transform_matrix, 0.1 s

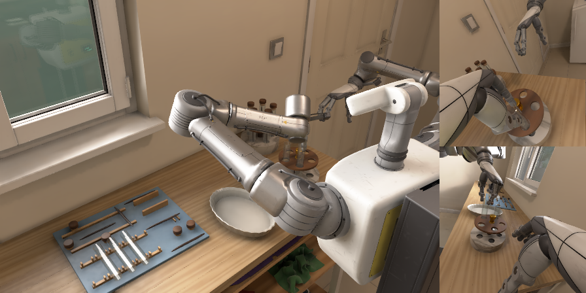R 560 -367 1025, -24 28 -93, 35 92 18, 104, tips 9 -10 133, 25 112 135, 6 113 135, -11 113 131. L 464 -112 1040, -9 -16 -98, -85 53 -1, 10, tips 16 -33 134, 17 -69 135, 7 -49 68, -11 -47 60. Base. Camera -424 741 1799, 73 -42 -54, -51 -86 -1
right matrix: -0.905 0.348 -0.245 0.560 0.278 0.919 0.278 -0.367 0.322 0.184 -0.929 1.025; gripper: 0.104; thumb: 0.009 -0.010 0.133; index: 0.025 0.112 0.135; middle: 0.006 0.113 0.135; ring: -0.011 0.113 0.131
left matrix: -0.523 -0.847 -0.090 0.464 -0.833 0.531 -0.156 -0.112 0.180 -0.007 -0.984 1.040; gripper: 0.010; thumb: 0.016 -0.033 0.134; index: 0.017 -0.069 0.135; middle: 0.007 -0.049 0.068; ring: -0.011 -0.047 0.060
base: 0.000 0.000 0.000

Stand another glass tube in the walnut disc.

right matrix: -0.905 0.348 -0.245 0.559 0.278 0.919 0.278 -0.367 0.322 0.183 -0.929 1.025; middle: 0.007 0.113 0.135
left matrix: -0.524 -0.847 -0.089 0.463 -0.832 0.532 -0.157 -0.111 0.181 -0.008 -0.984 1.025; gripper: 0.000; thumb: 0.014 -0.048 0.130; index: 0.019 -0.054 0.131
